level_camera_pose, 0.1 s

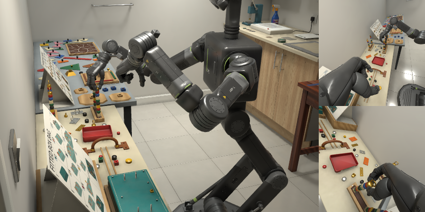R -311 642 1669, 0 100 1, -71 1 -71, 14, tips 15 31 124, 24 60 125, 6 61 125, -10 40 61, -21 40 55. L -87 451 1236, 23 92 32, 84 -2 -54, 29, tips 15 -16 124, 15 -78 125, 6 -44 74, -10 -41 66, -22 -39 59. Base. Camera 826, 0 41 91, 100 -1 0
R422661667500600501429501429014t500500500i500500500m500500500r500500500l500500500 L478613559523592532584498446029t500500500i500500500m500500500r500500500l500500500 B500500500

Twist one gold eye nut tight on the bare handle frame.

R422661667501600500405501468000t501510498i499495498m500495498r500500498l500500499 L478613559523592532584497446030
